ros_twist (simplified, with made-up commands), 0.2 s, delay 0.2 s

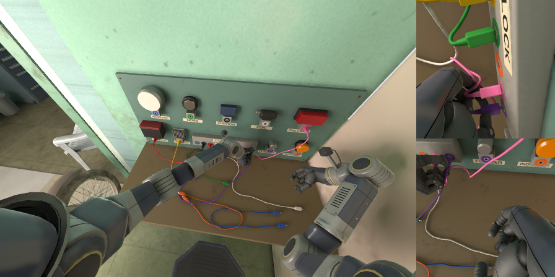R 403 -283 182, -34 58 -74, 85 -14 -50, 25, tips 17 20 106, 16 75 107, 6 44 74, -10 40 66, -21 39 59. L 600 -155 96, 49 -83 -28, 11 -26 96, 1, tips 15 -36 107, 18 -58 111, 6 -45 63, -10 -43 56, -22 -42 50. Base. Camera 110 10 757, 64 10 -76, 15 -99 0

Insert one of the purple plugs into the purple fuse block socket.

right_twist: {linear: {x: -0.002, y: 0.000, z: 0.001}, angular: {x: 0.00, y: 0.00, z: 0.00}}
right_gripper: {position: 0.025}
right_thumb: {thumb_x: 0.000, thumb_y: 0.000, thumb_z: 0.000}
right_index: {index_x: 0.000, index_y: 0.000, index_z: 0.000}
right_middle: {middle_x: 0.000, middle_y: 0.000, middle_z: 0.000}
right_ring: {ring_x: 0.000, ring_y: 0.000, ring_z: 0.000}
right_little: {little_x: 0.000, little_y: 0.000, little_z: 0.000}
left_twist: {linear: {x: 0.038, y: -0.001, z: 0.004}, angular: {x: 0.01, y: 0.10, z: 0.02}}
left_gripper: {position: 0.000}
left_thumb: {thumb_x: 0.000, thumb_y: 0.000, thumb_z: 0.000}
left_index: {index_x: 0.000, index_y: 0.000, index_z: 0.000}
left_middle: {middle_x: 0.000, middle_y: 0.000, middle_z: 0.000}
left_ring: {ring_x: 0.000, ring_y: 0.000, ring_z: 0.000}
left_little: {little_x: 0.000, little_y: 0.000, little_z: 0.000}
cmd_vel: {linear: {x: 0.000, y: 0.000}, angular: {z: 0.00}}
